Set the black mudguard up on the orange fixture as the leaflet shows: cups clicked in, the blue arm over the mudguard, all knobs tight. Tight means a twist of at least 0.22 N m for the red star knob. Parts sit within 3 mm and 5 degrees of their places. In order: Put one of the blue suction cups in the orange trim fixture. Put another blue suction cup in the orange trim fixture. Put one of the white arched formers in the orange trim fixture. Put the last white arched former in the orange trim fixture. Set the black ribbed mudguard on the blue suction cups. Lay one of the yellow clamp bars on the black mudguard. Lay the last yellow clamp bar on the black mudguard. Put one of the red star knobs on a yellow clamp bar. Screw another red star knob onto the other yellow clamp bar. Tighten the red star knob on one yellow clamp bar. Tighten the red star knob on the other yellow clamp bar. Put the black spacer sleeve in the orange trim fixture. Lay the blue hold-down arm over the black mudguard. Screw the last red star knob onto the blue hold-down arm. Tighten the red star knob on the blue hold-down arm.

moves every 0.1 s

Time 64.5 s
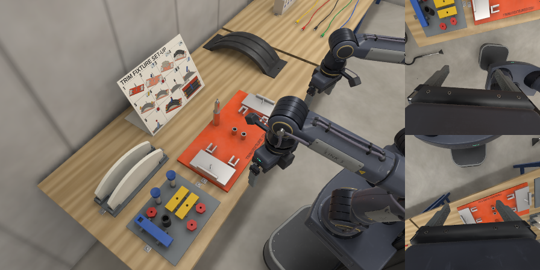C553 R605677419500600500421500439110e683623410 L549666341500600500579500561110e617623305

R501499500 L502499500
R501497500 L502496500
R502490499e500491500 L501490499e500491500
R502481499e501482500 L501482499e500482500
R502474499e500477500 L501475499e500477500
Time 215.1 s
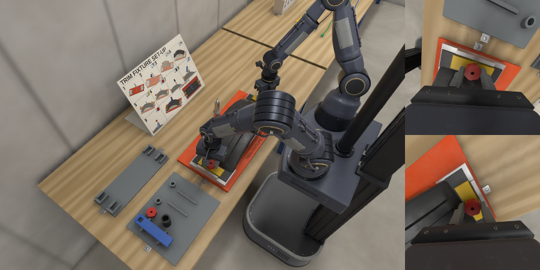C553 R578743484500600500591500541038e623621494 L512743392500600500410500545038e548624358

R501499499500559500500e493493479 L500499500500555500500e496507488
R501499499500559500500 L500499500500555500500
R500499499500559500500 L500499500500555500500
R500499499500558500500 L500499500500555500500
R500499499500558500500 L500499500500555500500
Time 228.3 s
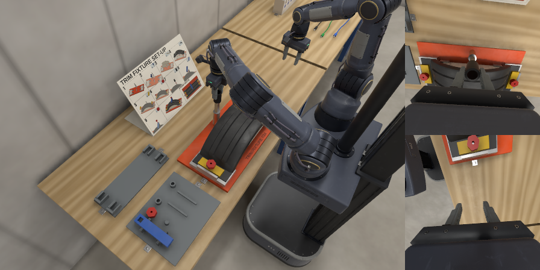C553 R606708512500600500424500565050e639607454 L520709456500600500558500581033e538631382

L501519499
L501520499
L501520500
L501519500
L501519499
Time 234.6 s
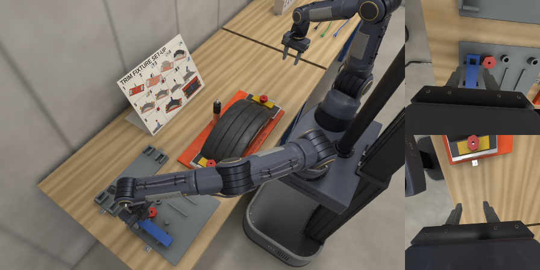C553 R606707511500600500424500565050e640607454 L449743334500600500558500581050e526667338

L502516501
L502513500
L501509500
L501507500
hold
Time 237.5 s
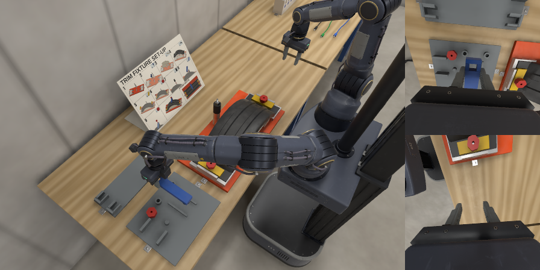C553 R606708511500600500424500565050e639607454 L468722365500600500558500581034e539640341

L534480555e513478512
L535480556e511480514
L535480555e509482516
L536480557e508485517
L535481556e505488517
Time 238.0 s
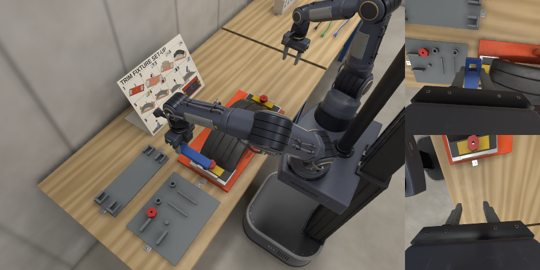C553 R606708511500600500424500565050e639607454 L486712395500600500558500581034e545630348

L534482555e502491518
L535483556e500493519
L536485557e497496521
L536487557e494498523
L537490557e491501527
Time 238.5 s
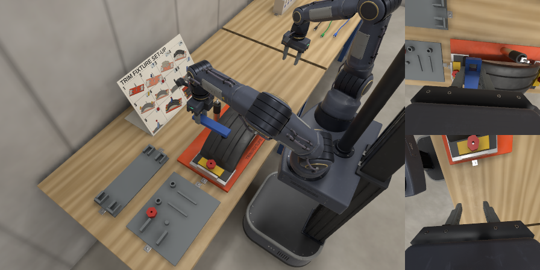C553 R606707511500600500424500565050e639607454 L504705424500600500558500581034e545626359

L536493556e489503530
L537495557e488505534
L535497554500500500500e489506536
L530504545
L522510533
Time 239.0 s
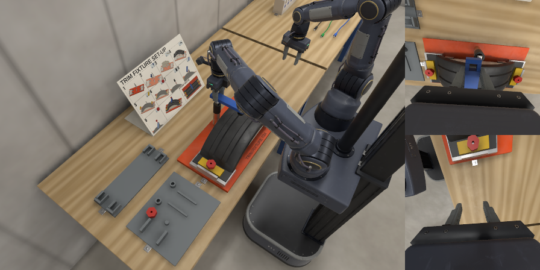C553 R606708512500600500424500565050e639607454 L521705451500600500558500582034e540628376

L512512517
L505510506
L502506500
hold
L501499499
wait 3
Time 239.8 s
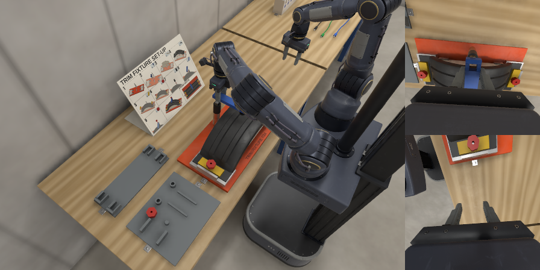C553 R606708511500600500424500565050e639607454 L523709454500600500558500581034e538630380

L501499499
L501499498
hold
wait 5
L500506500
L500512500
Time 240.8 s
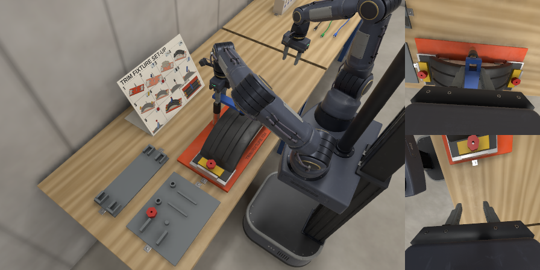C553 R606708511500600500424500565050e639607454 L523711454500600500558500581034e538630380

L500513500
L500510500
L501507500
L501505499
L501504499
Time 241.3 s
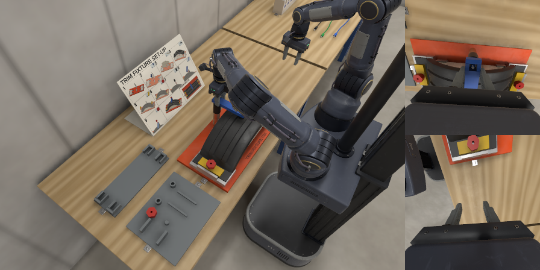C553 R606708511500600500424500565050e639607454 L522716454500600500558500581034e537632381

L501503499
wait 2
L501499500
hold
L501499500
L501502500
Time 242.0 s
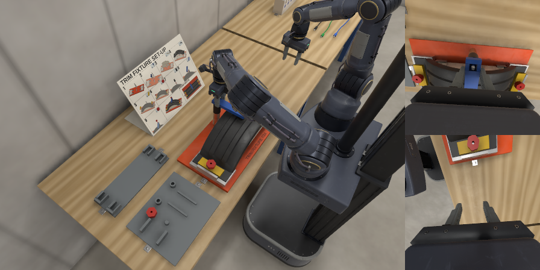C553 R606708511500600500424500565050e639607454 L522718454500600500558500581034e536632382

L501504499
L501504499
L501503499
hold
L501500500
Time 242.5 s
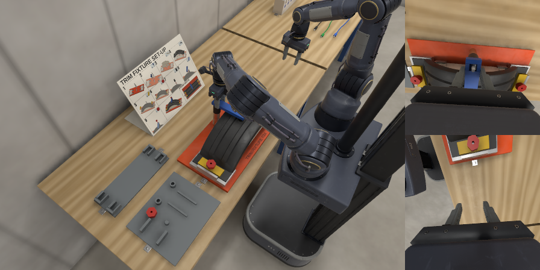C553 R606708511500600500424500565050e639607454 L522720454500600500558500581034e536633382

hold
hold
L501500500500500500516
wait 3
L501499499
hold
hold
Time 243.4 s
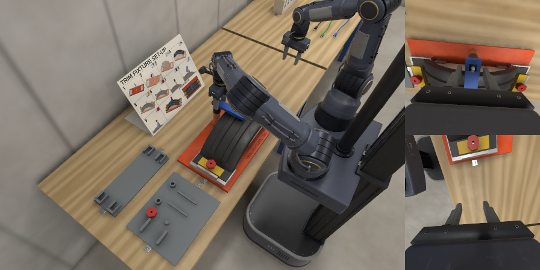C553 R606708511500600500424500565050e639607454 L522720454500600500558500581050e536633382

hold
L501485499
L500471498e506494494
L498466494e507492490
L493470486500498500497e508491486
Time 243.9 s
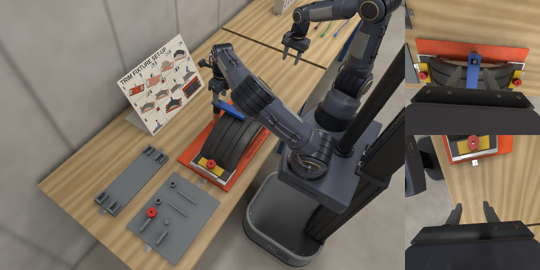C553 R606707511500600500424500565050e640607454 L522709453500600500558500582050e538631379

L485484475500489500500e508491481
L479499465500479500500e507493478
L473509454500473500500e508494475
L468512447500472500500e509495473
L466513444500472500500e508497474
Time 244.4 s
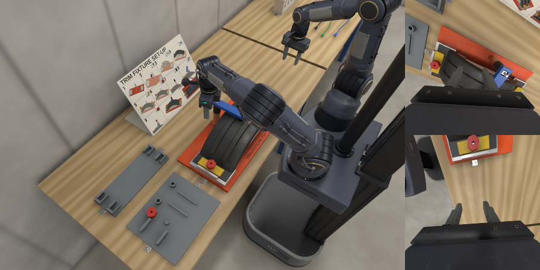C553 R606708511500600500424500565050e639607454 L508710431500600500520500598047e543626367

L465514442500471500500e506499477
L465514441500471500500e505500480
L466513443500472500500e502502483
L466514442499471500500e499505485
L466513443499471500500e496508487
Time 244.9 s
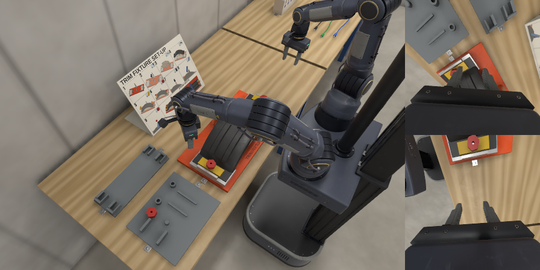C553 R606708511500600500424500565050e639607454 L489718400501600500467500595047e545627356

L466513444500472500500e494510488
L466513443500472501500e491512488
L467513444500472501500
L466514444499472501500
L465514443499471500500
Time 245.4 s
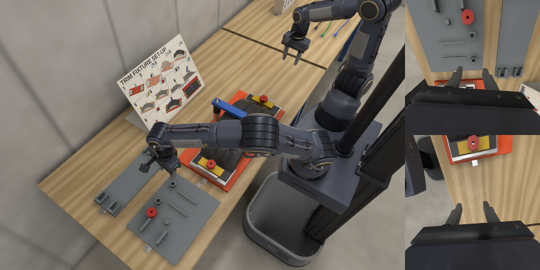C553 R606707511500600500424500565050e639607454 L470726370500600500424500565047e540634350

L467513445500471500500
L472512451500471501500
L477513460500472501500e485526493
L481518469499482501500e485528493
L485523476
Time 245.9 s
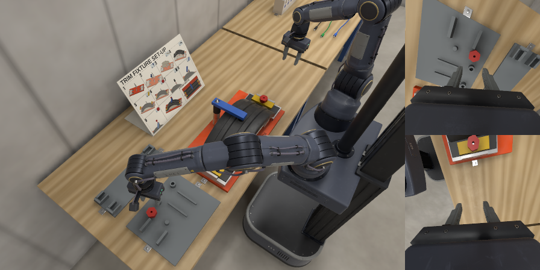C553 R606707511500600500424500565050e640607454 L456735348500600500404500528047e531648346

L492520487
L498514495500500500500
L501505500
hold
hold
hold
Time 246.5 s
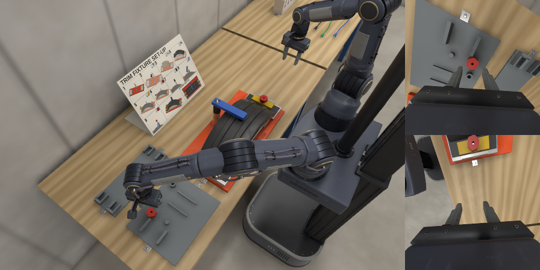C553 R606707511500600500424500565050e640607454 L455740345500600500404500528047e528654345

hold
hold
L502498501
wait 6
L501510501500496501500
L501521501500491501500
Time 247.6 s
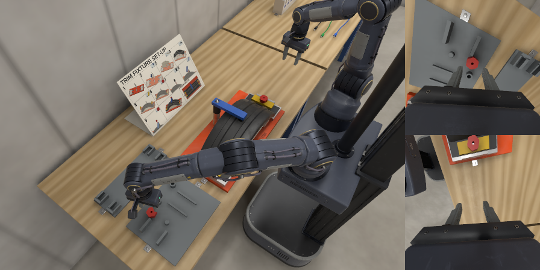C553 R606707511500600500424500565050e640607454 L455741346500600500403500526047e528654345

L502524500500491500500
L501520501500493500500
L502516501500496500500
L502513500
L502510500
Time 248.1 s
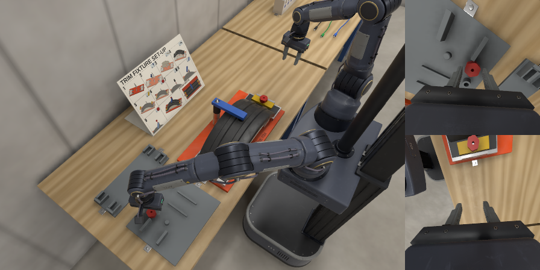C553 R606707511500600500424500565050e640607454 L455752346500600500401500515047e525659346

L501507500
L500503500
hold
hold
L502499501500500500460
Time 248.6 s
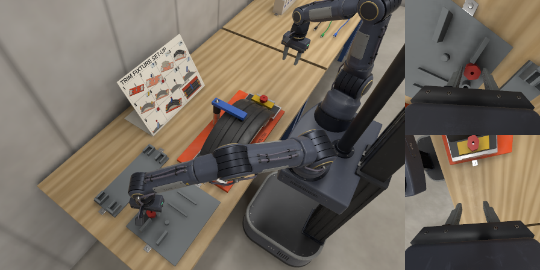C553 R606707511500600500424500565050e640607454 L455755346500600500401500515047e525660346

L502499501500500500460
L501498500500500500460
L501498500500500500460
hold
hold
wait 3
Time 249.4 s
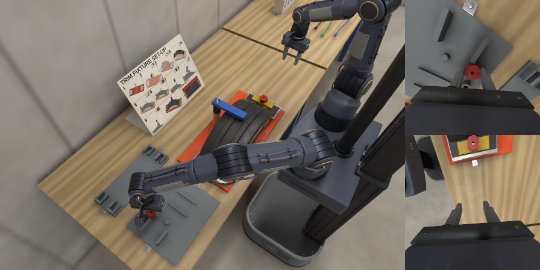C553 R606707511500600500424500565050e640607454 L455755346500600500401500515038e525660346

L501485500
L502470501
L504459504
L507456508
L514459518500501500500
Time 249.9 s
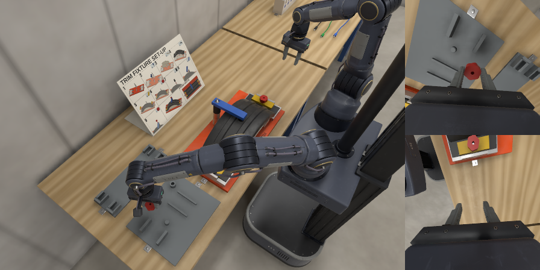C553 R606707511500600500424500565050e640607454 L456738348500600500401500515038e529651347

L521463530500502500500e519467505
L529469541500503500500e521466507
L534473549500504500500e522466511
L536475554500504500500e522469513
L537475553500504499500
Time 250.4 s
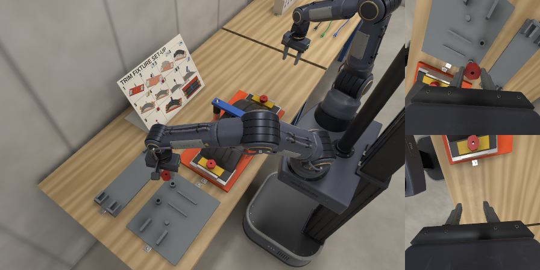C553 R606708511500600500424500565050e639607454 L472723372499600500402499521038e540633352

L537475552500504499500
L537475553501504500500
L537475554501504500500
L536476553500504499500
L536476554500504499500
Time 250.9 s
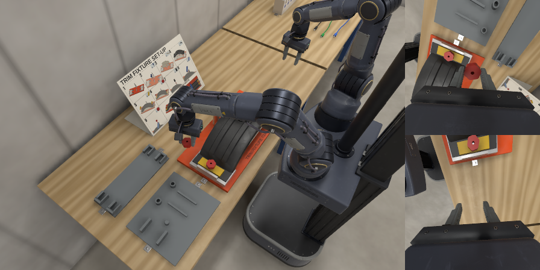C553 R606707511500600500424500565050e639607454 L491710400500600500404500529038e550622359

L536477554500504500500e507492511
L535480555500504500500e502496512
L534483556500504500500
L532487558501504500500
L531491561501504500500
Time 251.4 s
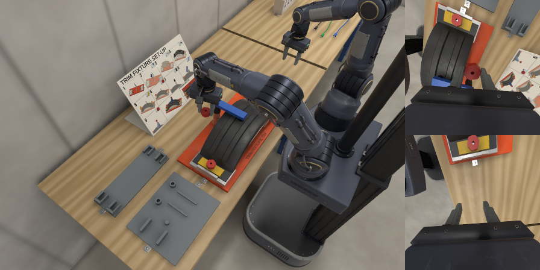C553 R606707511500600500424500565050e639607454 L509701430500600500407500536038e552620367

L529495562500504499500
L526500559500504500500
L521507548501503500500e487511532
L516513535501502500500e488511524
L509514518
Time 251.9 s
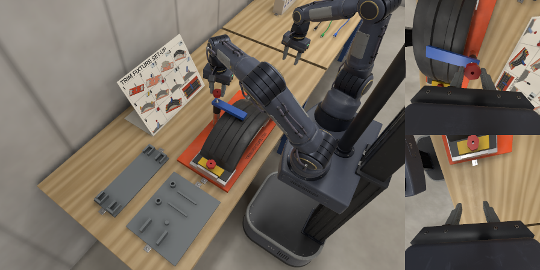C553 R606708512500600500424500565050e639607454 L520705456500600500409500541038e545624384

L504511506
L501506500
hold
L501499499500501500500
L501499499
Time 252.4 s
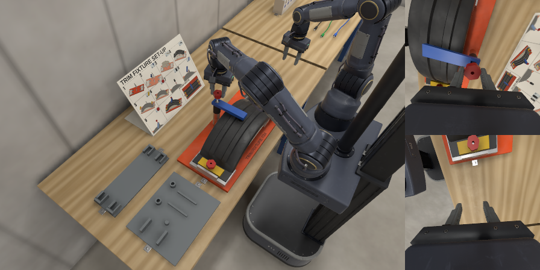C553 R606708511500600500424500565050e639607454 L520707457500600500409500541038e544625386

hold
hold
hold
hold
L500500499
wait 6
L501503500
L501507500
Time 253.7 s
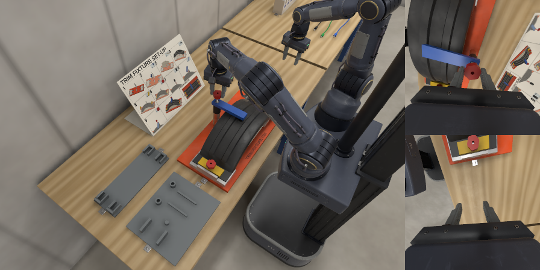C553 R606708511500600500424500565050e639607454 L520708456500600500409500541038e544625386

L501508500
L501505500
L501504500
L501503499
hold
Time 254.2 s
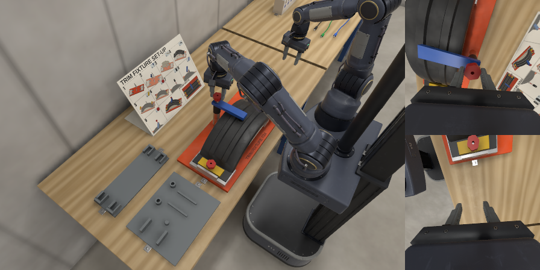C553 R606708511500600500424500565050e639607454 L520711457500600500409500541038e543626387

hold
hold
L501503500
L501505500500504500500
L501505499500523500500
L501501499500544500500
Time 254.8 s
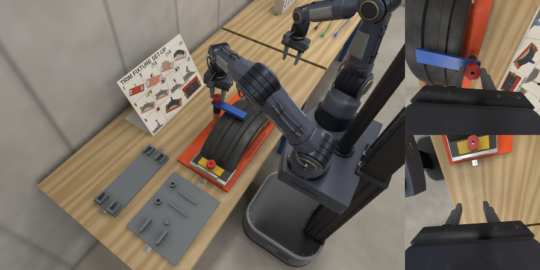C553 R606708511500600500424500565050e639607454 L520713456500600500415500553038e542627386

L501500499500555500500e489510494
L501500499500558500500
L501500499500557500500
L501500499500558500500e488511494
L501500499500557500500
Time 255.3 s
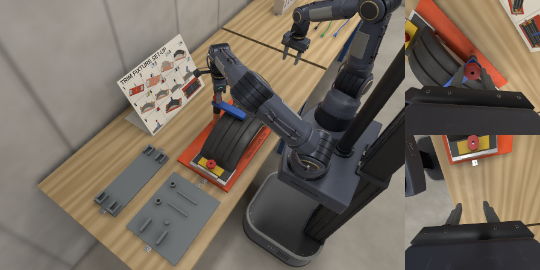C553 R606707512500600500424500565050e639607454 L520713456500600500502500600038e537632383

L501500499500558500500
L501500499500557500500e489512495
L501500499500558500500
L501500499500558500500
L500500499500557500500e489514496
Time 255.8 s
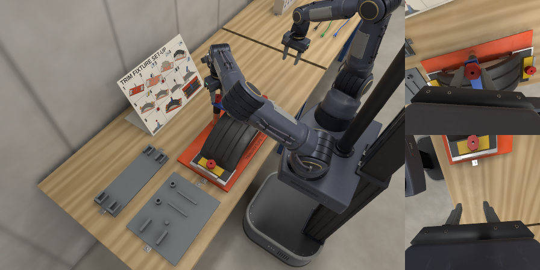C553 R606708512500600500424500565050e639607454 L520713456500600500588500547038e532637381

L500500499500556500500
L500500499500557500500
L500500500500558500500e490515498
L500500500500557500500
L500500500500558500500
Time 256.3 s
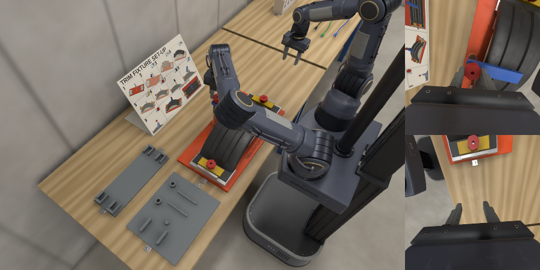C553 R606708511500600500424500565050e640607454 L520713456500600500585500448038e527644379

L500500500500557500500e491515499
L500500500500558500500
L500500500500558500500
L500500500500558500500e492515500
L500500500500558500500
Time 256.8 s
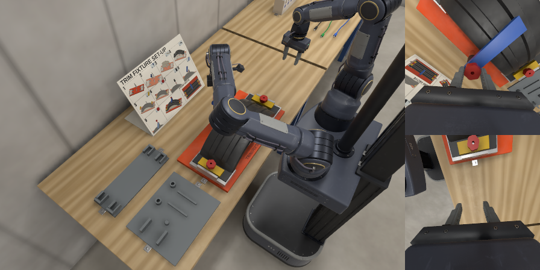C553 R606707511500600500424500565050e639607454 L520713456500600500498500400038e523651378

L501500500500558500500e492516501
L501500500500553500510
L501500500500535500509
hold
L500500500500502500500
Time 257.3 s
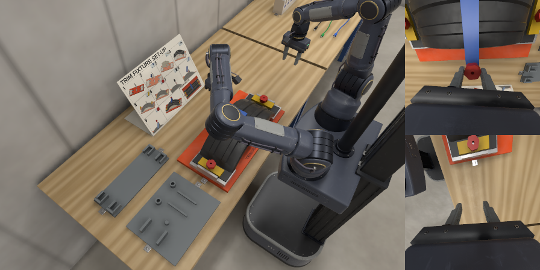C553 R606708511500600500424500565050e639607454 L519713456500600500432500427045e521656378

hold
hold
L502499499500496500500
L502499499500476500500e502496501
L502499499500455500500
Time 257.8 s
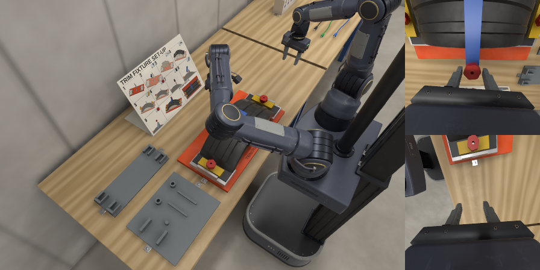C553 R606708511500600500424500565050e639607454 L519713456500600500442500418047e521656378

L502499500500444500500e506488501
L501499499500441501500
L501499500500441500500e506488502
L501499500500442500500
L501499500500442500500e507488502
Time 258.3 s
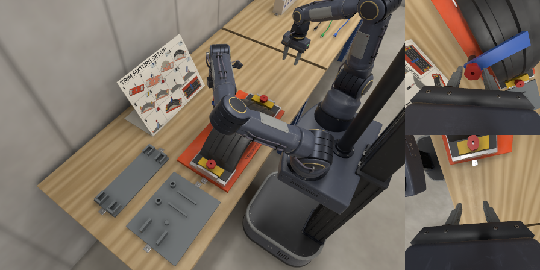C553 R606707511500600500424500565050e639607454 L520713456500600500542500409047e525648378

L501499499500442500500
L501499499500442500500e507488503
L501499500500442500500
L501499500500442500500
L501499499500442500500e508489503
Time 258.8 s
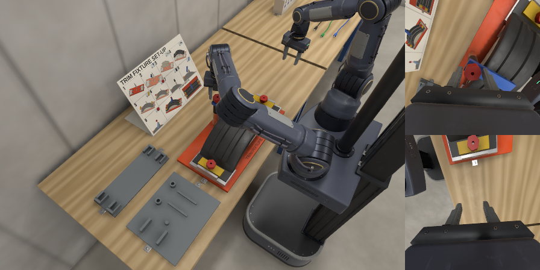C553 R606708512500600500424500565050e639607454 L520713456500600500600500492047e529641380

L501499499500440500500
L501500499500442500500
L501499500500443500500e509490504
L501499500500442500500
L501499500500441500500
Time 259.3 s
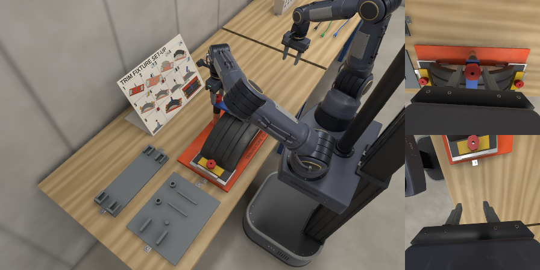C553 R606708511500600500424500565050e640607454 L520713456500600500554500584047e534635382

L501499499500441500500e509490505
L501499499500442500500
L501499499500441501500
L501499500500442501500e510491505
L501499500501446500460
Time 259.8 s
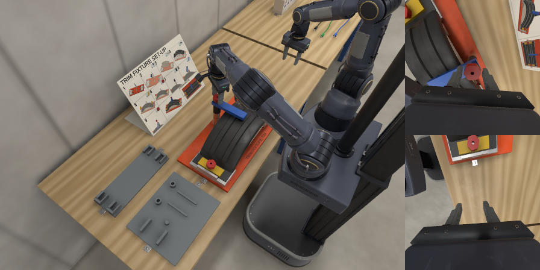C553 R606708512500600500424500565050e639607454 L520713456500600500452500588047e540629385

L501499499501465500460
L501499499500487500460
L501500500500498500460
L501500500500500500490
L501500500500501500490
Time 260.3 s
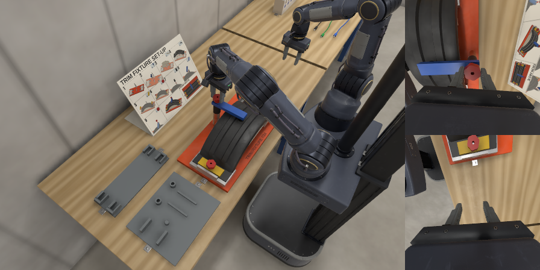C553 R606707511500600500424500565050e639607454 L520713456500600500427500568038e541628386

L501500500500504500490
L501500500500524500500
L501500500500546500500e490509495
L501500500500556500500
L501500500500559500500
